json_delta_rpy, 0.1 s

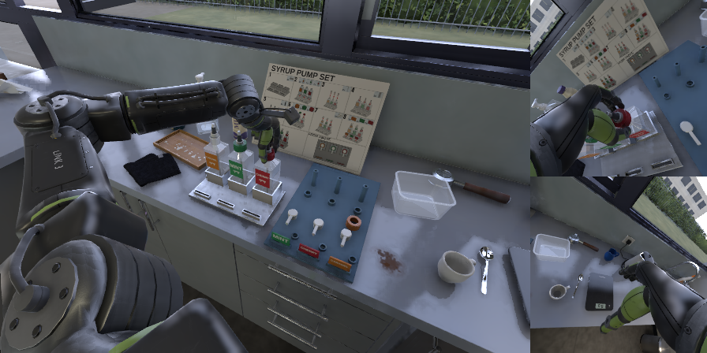R 585 -108 371, 0 0 -100, 100 0 0, 96, tips 15 -12 123, 21 106 124, 4 106 125, -13 107 122, -28 104 102. L 462 483 170, -1 1 -100, -91 -41 0, 35, tips 18 -21 124, 25 -72 126, 5 -70 125, -11 -43 56, -22 -42 51. Base. Head 48 41. Camera 80 65 577, 50 56 -66, 74 -67 0

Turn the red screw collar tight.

{"left": {"position": {"x": -0.1, "y": 0.4, "z": 5.2}, "grip": 0.45, "thumb": {"thumb_x": -0.3, "thumb_y": 1.7, "thumb_z": 0.0}, "index": {"index_x": -0.6, "index_y": -1.8, "index_z": 0.0}, "middle": {"middle_x": 0.5, "middle_y": -2.3, "middle_z": 0.0}, "ring": {"ring_x": 0.2, "ring_y": 0.2, "ring_z": 2.3}, "little": {"little_x": -0.2, "little_y": 0.3, "little_z": 1.8}}}
